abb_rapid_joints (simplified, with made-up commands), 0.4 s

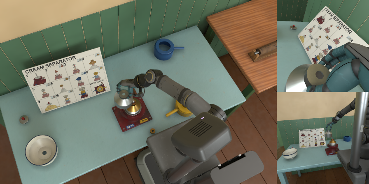R joints -7 -9 13 121 44 41 -33, 381 228 1010, -19 31 -93, 84 55 1, 38, tips 12 13 104, 18 63 105, 3 63 106. Torso joints 481. Base. Camera -134 460 2266, 36 -22 -91, -42 -91 5
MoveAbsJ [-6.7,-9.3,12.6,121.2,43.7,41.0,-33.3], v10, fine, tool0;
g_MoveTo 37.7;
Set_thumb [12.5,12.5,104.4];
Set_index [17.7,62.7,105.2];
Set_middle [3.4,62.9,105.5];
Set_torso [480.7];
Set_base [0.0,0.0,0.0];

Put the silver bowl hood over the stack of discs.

MoveAbsJ [-8.8,-14.2,2.3,126.2,45.1,47.1,-42.5], v150, fine, tool0;
g_MoveTo 23.1;
Set_thumb [13.8,29.0,101.5];
Set_index [17.4,51.9,103.1];
Set_middle [3.7,57.1,103.8];
Set_torso [481.6];
Set_base [0.0,0.1,0.0];
